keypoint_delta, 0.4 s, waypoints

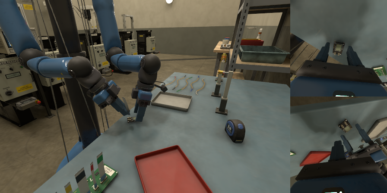R -85 293 479, 61 79 2, 28 -24 93, 0. L -38 340 530, -25 97 -4, 17 0 -99, 56. Camera 369, -1 43 90, 100 2 0

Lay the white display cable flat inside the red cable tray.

R525495473499499481521481467 L528448506525499488524509488
